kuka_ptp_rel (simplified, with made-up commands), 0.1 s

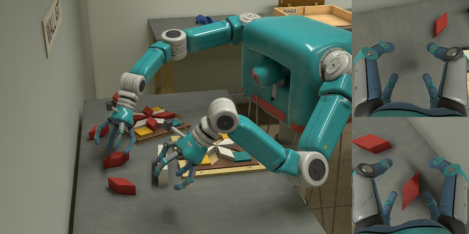R joints 85 22 -84 52 -91 38 -36, 676 -1 75, 48 43 -76, 5 -88 -47, 82, tips 0 -48 123, 48 0 123, 0 47 123, -47 0 123. L joints 39 29 3 97 -139 94 -52, 597 311 136, 58 -27 -77, 20 -87 46, 75, tips 0 45 123, 44 0 123, 0 -44 123, -44 0 123. Torso joints 434. Base. Camera 929 1269 759, -31 -85 -42, -93 35 -2

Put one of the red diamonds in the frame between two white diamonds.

R: PTP_REL {A1 -0.10, A2 -0.09, A3 -0.21, A4 0.01, A5 -0.36, A6 -0.32, A7 0.25}
R: GRIP(74.2)
R: SET_thumb({thumb_x 0.0, thumb_y 4.1, thumb_z -0.5})
R: SET_index({index_x -5.7, index_y 0.0, index_z -0.5})
R: SET_middle({middle_x 0.0, middle_y -6.3, middle_z -0.4})
R: SET_ring({ring_x 6.3, ring_y 0.0, ring_z -0.5})
L: GRIP(76.2)
